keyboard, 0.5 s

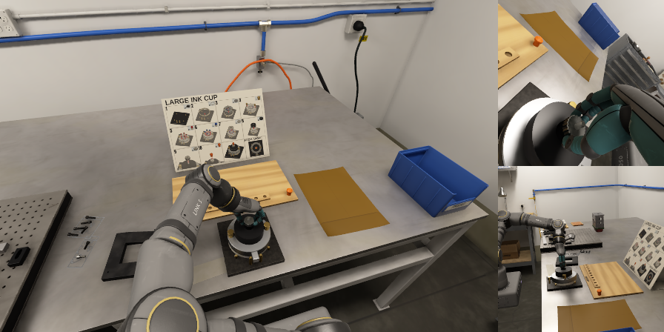R 1 555 406, 0 100 0, 99 0 13, 22, tips 13 22 104, 21 57 105, 6 56 105. Base. Camera 661, 0 65 76, 100 0 0

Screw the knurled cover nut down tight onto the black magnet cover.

> a1 w2 e53 x15 thumb -1 -8 3 index 1 5 2 middle -1 4 2
